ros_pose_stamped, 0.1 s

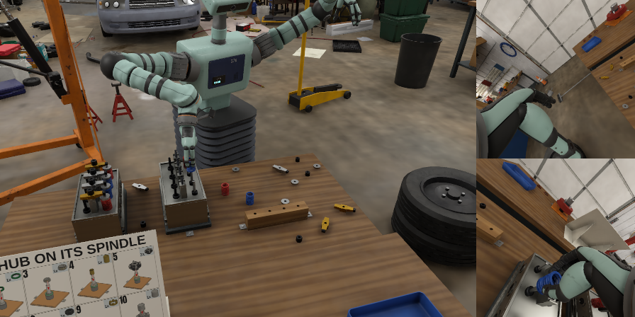R 519 -408 201, 0 0 -100, 81 -59 0, 20, tips 12 23 105, 18 53 106, 4 56 105. L 459 316 536, 0 0 -100, -100 0 0, 81, tips 13 10 103, 18 -89 104, 3 -90 105. Base. Camera 1416 -851 834, -69 48 -53, 57 82 -1
right_pose: {position: {x: 0.5190, y: -0.4076, z: 0.2012}, orientation: {x: -0.892, y: -0.453, z: 0.000, w: 0.001}}
right_gripper: {position: 0.0197}
right_thumb: {thumb_x: 0.0121, thumb_y: 0.0227, thumb_z: 0.1046}
right_index: {index_x: 0.0181, index_y: 0.0534, index_z: 0.1055}
right_middle: {middle_x: 0.0036, middle_y: 0.0565, middle_z: 0.1052}
left_pose: {position: {x: 0.4585, y: 0.3164, z: 0.5360}, orientation: {x: -0.707, y: 0.707, z: 0.000, w: 0.001}}
left_gripper: {position: 0.0806}
left_thumb: {thumb_x: 0.0127, thumb_y: 0.0103, thumb_z: 0.1033}
left_index: {index_x: 0.0178, index_y: -0.0890, index_z: 0.1043}
left_middle: {middle_x: 0.0035, middle_y: -0.0895, middle_z: 0.1052}
base: {forward: 0.0000, left: 0.0000, turn_left: 0.000}

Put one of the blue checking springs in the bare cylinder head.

right_pose: {position: {x: 0.5192, y: -0.4072, z: 0.1876}, orientation: {x: -0.892, y: -0.453, z: 0.000, w: 0.001}}
right_gripper: {position: 0.0046}
right_thumb: {thumb_x: 0.0139, thumb_y: 0.0353, thumb_z: 0.1014}
right_index: {index_x: 0.0177, index_y: 0.0457, index_z: 0.1035}
right_middle: {middle_x: 0.0033, middle_y: 0.0529, middle_z: 0.1043}
left_pose: {position: {x: 0.4583, y: 0.3162, z: 0.5361}, orientation: {x: -0.707, y: 0.707, z: -0.001, w: 0.001}}
